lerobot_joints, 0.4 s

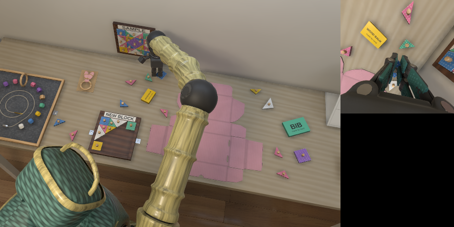R joints 114 -7 44 70 -45 -59 -68, 829 193 889, 1 0 -100, 85 52 1, 10. Torso joints 606. Base. Camera 22 -312 2251, 42 22 -88, 51 -86 3
{"j1.pos": 114.2, "j2.pos": -6.9, "j3.pos": 44.2, "j4.pos": 69.7, "j5.pos": -44.8, "j6.pos": -59.2, "j7.pos": -68.0, "grip.pos": 9, "t1.pos": 605.7, "forward.pos": 0.0, "left.pos": 0.0, "turn_left.pos": 0.0}

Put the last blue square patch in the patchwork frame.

{"j1.pos": 122.6, "j2.pos": -3.4, "j3.pos": 45.0, "j4.pos": 91.9, "j5.pos": -48.3, "j6.pos": -50.6, "j7.pos": -62.9, "grip.pos": 6, "t1.pos": 606.5, "forward.pos": 0.1, "left.pos": 0.0, "turn_left.pos": 0.0}
